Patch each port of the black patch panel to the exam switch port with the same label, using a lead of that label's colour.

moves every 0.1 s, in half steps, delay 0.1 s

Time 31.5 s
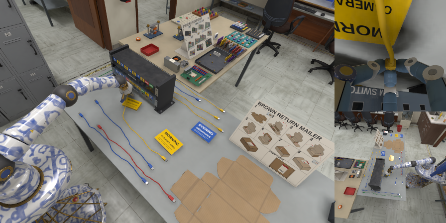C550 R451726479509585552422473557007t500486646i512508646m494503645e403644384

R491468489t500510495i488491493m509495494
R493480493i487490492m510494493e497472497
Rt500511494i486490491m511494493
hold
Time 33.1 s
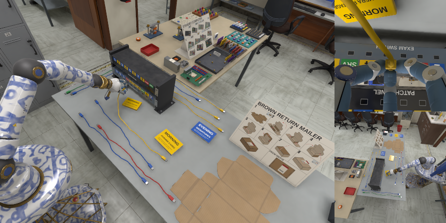C550 R449707466550567555454466582006t500487645i511508646m495503645e386609379

R533542526t500511494i487488491m509495494e480572533
R532532530t500512493i486487490m510494493e451586537
R519514526t500514493i484486489m512493492e450576530
R506502520t500516491i482485487m514492490e462552517
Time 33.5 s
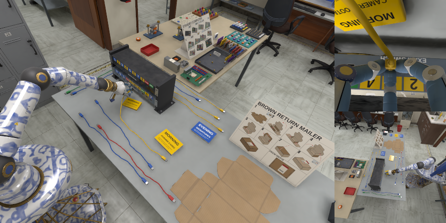C550 R455715471552566554456467583006t500486645i512508646m495503645e381624386

R504500507t500514492i484486488m512494492e480526506
R502498504t500512494i487488491m508496495
hold
hold
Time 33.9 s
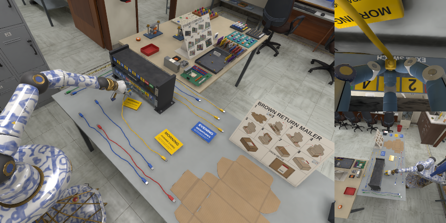C550 R456715473552566554456467583006t500486645i512508646m495503645e376631388

R506500503504500498500
R512498508507500498500
R513496512506502500500
R512498514504500498500
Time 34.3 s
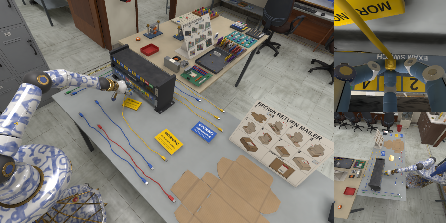C550 R458715474553564556456464582006t500486646i512508646m495503645e380629387

R509500511e495524506
R507500507e485528507
Re485520505
Rt500514493i485486489m509495494
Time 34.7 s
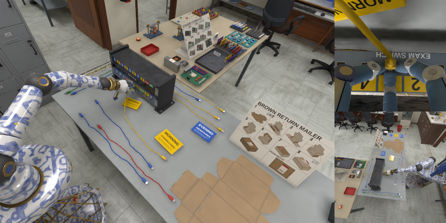C550 R459714476553563557456464582006t500486646i512508646m495502645e379634388

R501500501t500516491i483485487m512494492
Rt500517490i481484485m513493491
hold
R501500501
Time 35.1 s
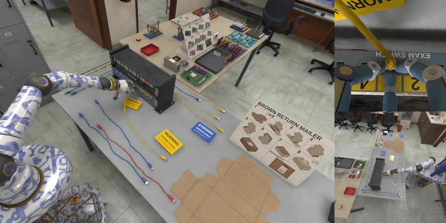C550 R459714476554563557456464582005t500487645i512507646m495502645e378635388

R504500504i481484486
R506500505
R504502507
R506500505
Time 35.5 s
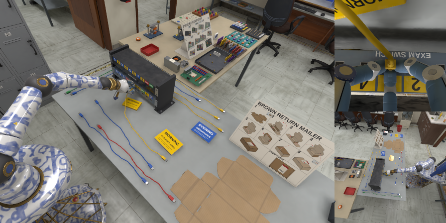C550 R460714477554563557456464582005t500487645i512507646m496502645e378636389

hold
Rm512494493
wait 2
R501502501t500509496i490491494m506497497
R499502499t500501500i499500500m500500499
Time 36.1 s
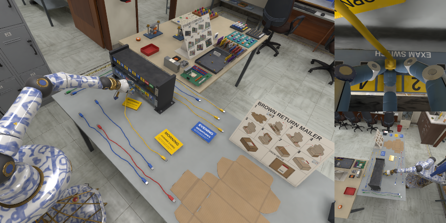C550 R460714477554563557456464582005t500486645i512507646m496502645e378637389

R497502497t500499500i501500500m499501500
R496502496t500499500i501501500m499501500
R491500489t500498499i502500499m499501499e493486499
R485500483e483488500
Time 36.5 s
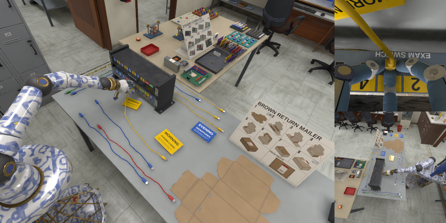C550 R459715477554562557456464582010t500484646i513509646m493504646e378635389

R484500482m500500499e475494501
R485500486e470500499
Ri499499500m498501500e480504501
R497498497t500500501i500500501m493504502
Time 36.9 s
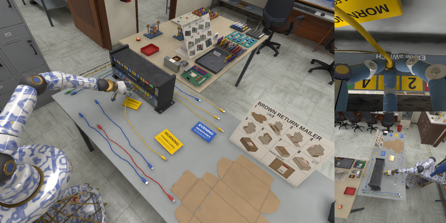C550 R456714473554563557456464582011t500483645i515509646m493504645e373634388

Rm492504502
hold
Rt500501501i498499500m502499501
Rt500504500i496498500
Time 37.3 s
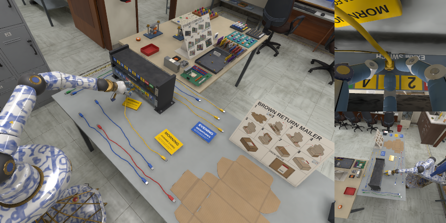C550 R456714473554563557456464582017t500483646i515509647m486507646e372634388

Rt500504500
Rt500505500i496498500m505497500
Rt500504500i496497500m505497499
Rt500502500i496497500m505497499
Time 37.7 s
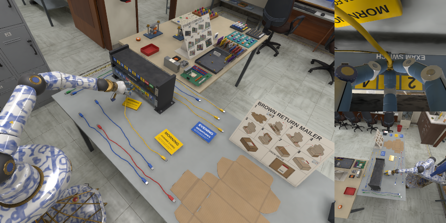C550 R456714473554563557456464582007t500487647i511506647m491505647e372634388

R500500500t500499500i496497500m504498500
Rt500506497i493496496m507496496
Rm506497496
R504502504t500508497m507497496
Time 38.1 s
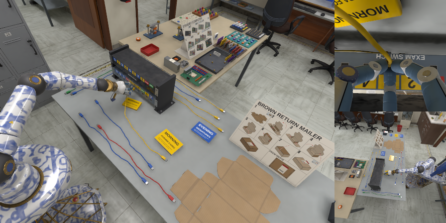C550 R456714473554563557456464582002t500488646i508504647m495502646e372634388

R507502507i494496496
R512502511
R515502517e534498499
R515502519m505498497e525506499
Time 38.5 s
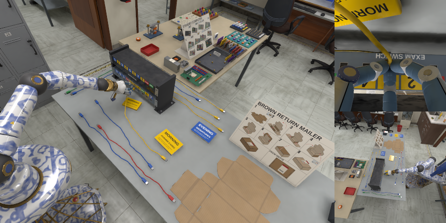C550 R456714474554563556456464582000t500489646i509504646m497501645e374633388

R516504518e513516501
R513506515e509518503
Re510512501
hold
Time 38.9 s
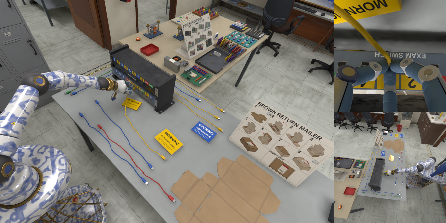C550 R457714475553563556456464582001t500488646i509503646m497501645e377633388

hold
R509506511t500506498i493498497
R504504504t500503498i496500498m500500499e504500501
R494504495t500497500i502504500m493505501e483498500
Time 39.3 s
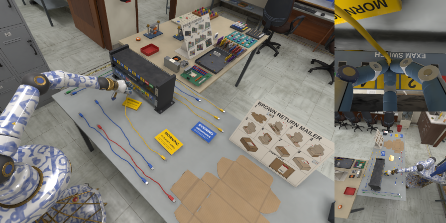C550 R457714475554563556456464582000t500488646i509503646m497502645e377633388

R484502482500498500500t500493501i507506501m487507502
R472492471499492501500t500492501i509505501m488507502
R466478466499484501500i507504501
R465466459499472501500e435502493
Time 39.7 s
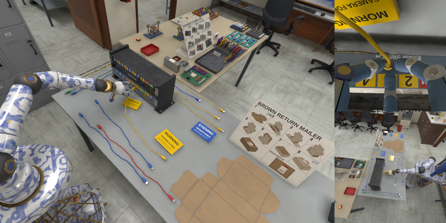C550 R452713470551564558453464580018t500482647i515508646m486508647e368633388

R463458454497460503500i501501500m498501500e452488490
R455458455496452504500e471474489
R448466453493448504500e491468492
R438484458492444503500e498472493
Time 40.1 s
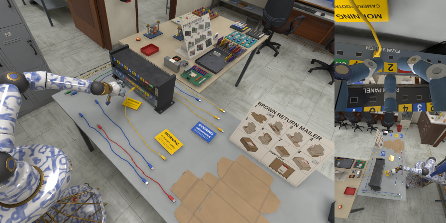C550 R442704461530566569431464563022t500481647i517510646m484510647e357631386

R432502461492444503500e506484497
R425512465492444503500e508492500
R424518467492444503500e507498501
R428518471492448503500e504502501
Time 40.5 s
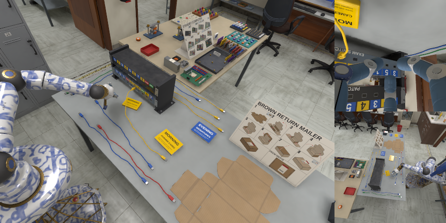C550 R426704453500570572412466532022t500481647i517510646m483510647e356627385

R437518473493456502500
R454514479494466500500
R473508488496478502500
R487504493
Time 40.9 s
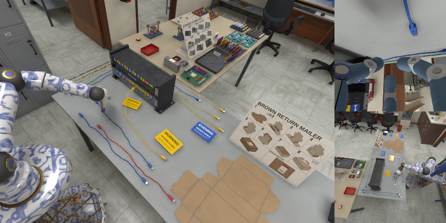C550 R414707448480573566406467508022t500481647i517510646m483510647e356627385

hold
hold
hold
B500500501
R500500500 B503502510
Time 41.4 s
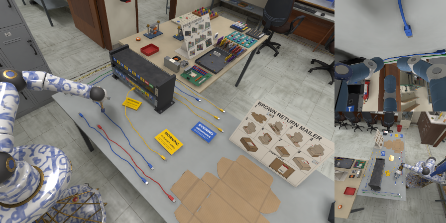C550 R413708448478573565406467505022t500481647i517510646m483510647e357627385

B507507525
B512511542
B515514555
B517516564
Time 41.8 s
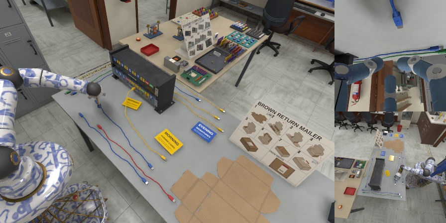C550 R401708457472573562406466497022t500481647i517510646m483510647e352627389

B517517565
B517516560
B514513550
B510510538
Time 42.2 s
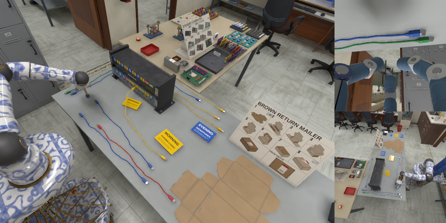C550 R373708471461573556408467479022t500481647i517510646m483510647e338627395

B505505519
hold
hold
hold
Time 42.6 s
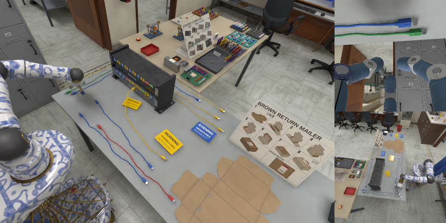C550 R365708474458573554409467475022t500481647i517510646m483510647e332627397

hold
R512500494
R530502484
R558504469497498499500
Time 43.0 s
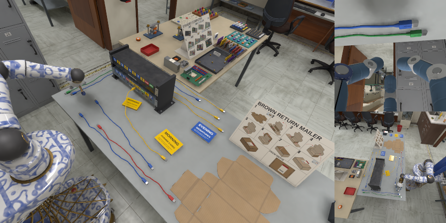C550 R367708473458573554409467475022t500481647i517510646m483510647e333627397

R583508456e542506523
R602510449496498497500e557518531
R609512445496498497500e567520533
R599520448496498497500e569520529
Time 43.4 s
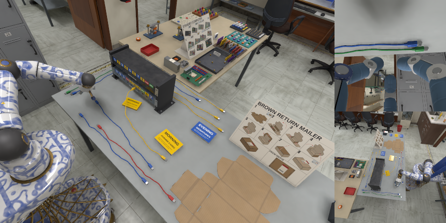C550 R386710464458575552409467474022t500481647i517510646m483510647e342629402

R580530458497496499500e560528525
R550542474497498499500
R525548487497498499500
R509540495
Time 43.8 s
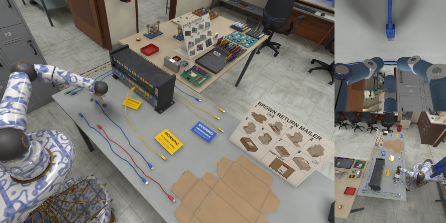C550 R401717456458576550409467473022t500481647i517510646m483510647e354634407

R502526499499500498500
R500512500
hold
R500500500
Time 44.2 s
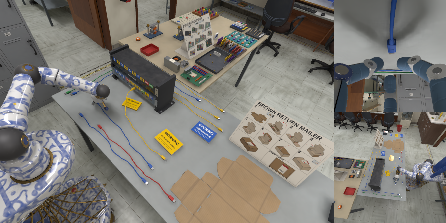C550 R401722456458577549409468473022t500481647i517510646m483510647e356638408

hold
R500500500
R495506503
R490516507500498500500
R489524508500496500500
R490528507
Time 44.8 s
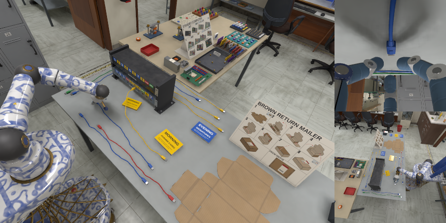C550 R400724456458577549409468472022t500481647i517510646m483510647e356639409

R493528504e498522501
R496524502e501522502
R498516501e498516501
R500510500e503506501
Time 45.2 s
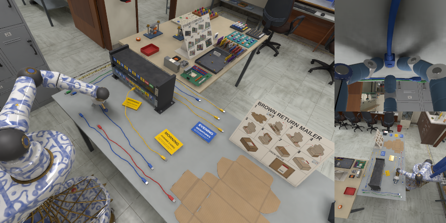C550 R399730458457577548410468471022t500481647i517510646m483510647e356643409

R499508498e503504501
Rt500501501i499499500m503498500
Rt500503501i497497500m504497500
Rm504497500
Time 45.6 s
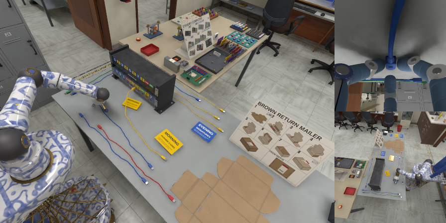C550 R399731458458576549410468471020t500484645i516510646m484509647e356644409

Rt500498501i502500501m505497500
Rm505498500
Rm505498500
Rt500497501m505497499
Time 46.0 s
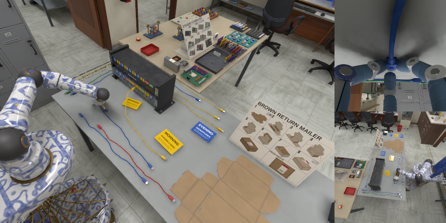C550 R399731457458576549410468471013t500486645i514510646m489506647e356644409

Rm505497499
Rm505497500
Rt500501500i497497499m504498498
Rt500508497i489492494m511493492
Rt500503499i494495497m506497496
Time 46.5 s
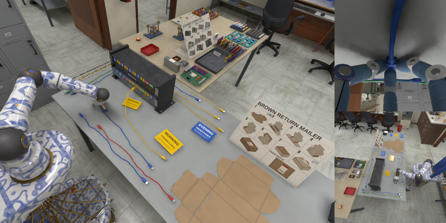C550 R399731457457576549410468471008t500486645i513509646m494504647e356644409

Rt500503499m505497496
R500492500t500503499i494495497m506497497
R500482500t500505498i493494496m507496496
R500470500t500506497i492493495
R499464498t500507496i491493495m507496495
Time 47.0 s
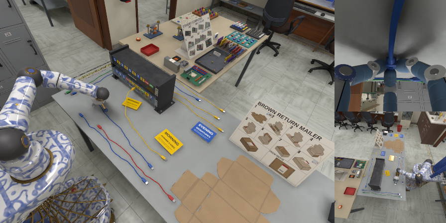C550 R399729458458576548410468471007t500486646i513509646m495503645e356642409

R500464500t500508496i490492494m508496495
R502468499t500509496i489492494m509495494
R500480500500498500500t500509496i488491493m510495494e495496498
Re496506500
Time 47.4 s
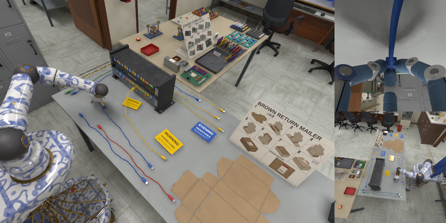C550 R399722457458577548410468472006t500487645i513508645m495502645e355637408

hold
hold
hold
R498484501500508500500
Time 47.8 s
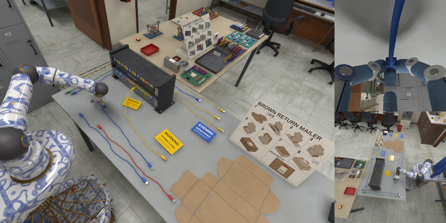C550 R399721457457577548410468471006t500487645i513508645m496502645e354638408

R495468507500516500500
R483458523503528501500t500510495i489490493
R468458546503540501500
R447472575503550501500e419468461
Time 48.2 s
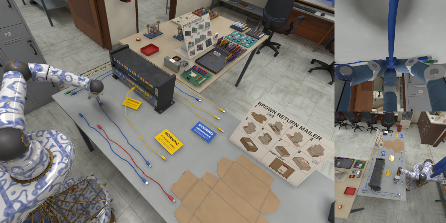C550 R396714461465576555406468485006t500487645i513508645m496502645e350632406

R432488599504554500500t500511494i486489491m511493492e412490458
R424498610504556500500t501513493i484487490m513492491e421504460
R426500609504556500500t501515492i483486488m515491489e437506465
R436498601505558497500e455506474
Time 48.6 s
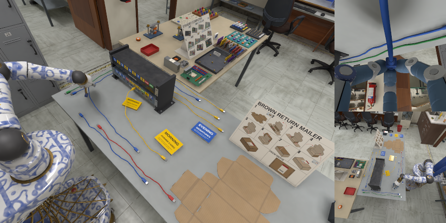C550 R383712483489575566408467522005t500487645i512508645m496502645e333629398

R451492591505558497500e476502485
R492478563505558497500m514492489e498490496
R541466531505556497500e510484502
R584464501507554496500e507500505
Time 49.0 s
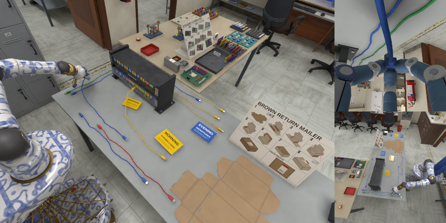C550 R378709499519573566425467557005t500487645i512508645m496502645e328628395

R610472486504554495500t501513492i485487489m512493491e499530507
R614488485503550496500t501515492i484486488m514492490
R609506493503544496500t501514492
R590528512503530496500t501512493i487487490m511493492
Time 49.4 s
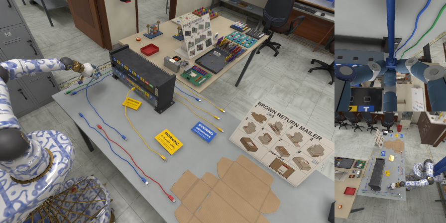C550 R401705497544570556450467580005t500487645i512508645m496502645e330633397

R568540527502516499500t501514492i485486489m513492491
R552540534t501515492i484485488m514492490
R538532534t501515492
R526518527t501515492m513492490
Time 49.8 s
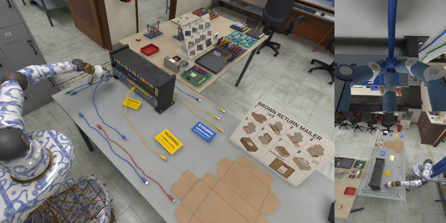C550 R416712503550569551459467585005t500487645i512508645m496502645e340647404

R516508517
Rt501512493i487487490m510494493
Rt501510495i489488493m506496496
Rt501510495
